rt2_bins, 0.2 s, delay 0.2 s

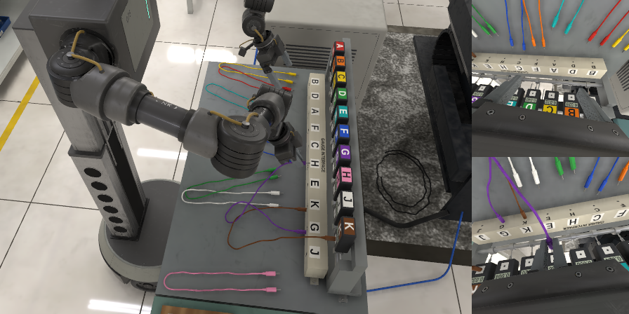R 589 -146 183, 50 2 -86, -6 100 -1, 11. L 527 179 225, 53 -14 -84, 25 97 0, 110. Base. Camera 473 -879 1178, -6 59 -81, 99 11 1

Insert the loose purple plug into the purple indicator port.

0 138 128 128 128 128 127 255 128 128 128 128 128 128 0 128 128 128
